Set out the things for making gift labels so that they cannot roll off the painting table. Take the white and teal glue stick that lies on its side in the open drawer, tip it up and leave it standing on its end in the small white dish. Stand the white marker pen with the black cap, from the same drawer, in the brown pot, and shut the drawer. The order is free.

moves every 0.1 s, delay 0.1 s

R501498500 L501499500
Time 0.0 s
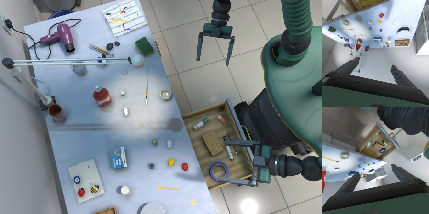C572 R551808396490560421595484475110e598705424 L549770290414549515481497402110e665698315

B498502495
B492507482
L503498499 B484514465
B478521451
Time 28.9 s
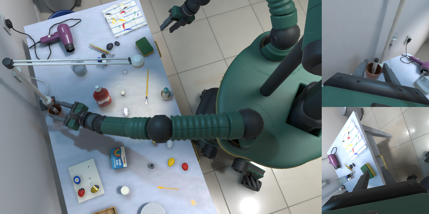C572 R503843456446584493583555511043e588723461 L382838355414536536538500592052e498762315

L529485488
L534481486e512467487
L536480487e514467486
L534480487
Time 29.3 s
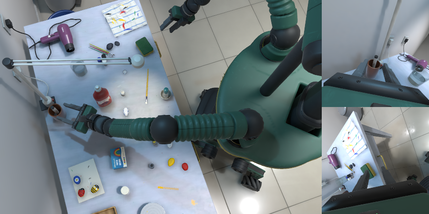C572 R503843456446584493583555511043e588723461 L393833350414536535538500592052e502749311

L528483489
L521487492
L514491495
hold
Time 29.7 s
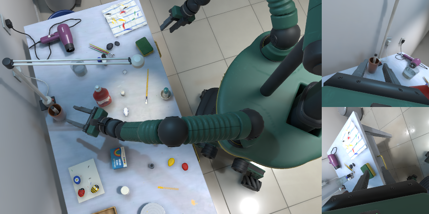C572 R504843456446584493583555511043e588723461 L405826346414536535538500592052e508738307

hold
hold
hold
hold
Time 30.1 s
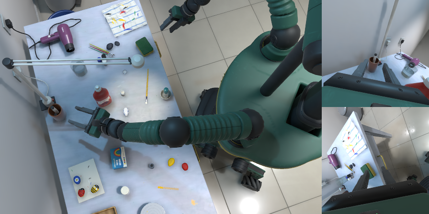C572 R503843456446584493583555511043e588723461 L406826345414536536538500592052e509737306

hold
hold
hold
hold
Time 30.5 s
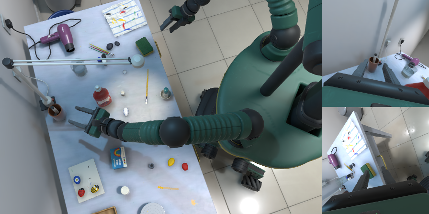C572 R503843456446584493583555511043e588723461 L406826345414536536538500592052e509737306

hold
hold
hold
hold
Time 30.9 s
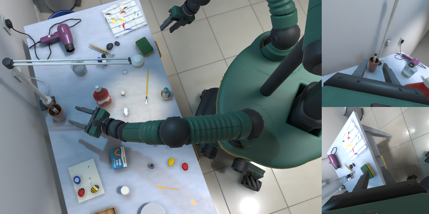C572 R503843456446584493583555511043e588723461 L406826345414536536538500592052e509737306

done
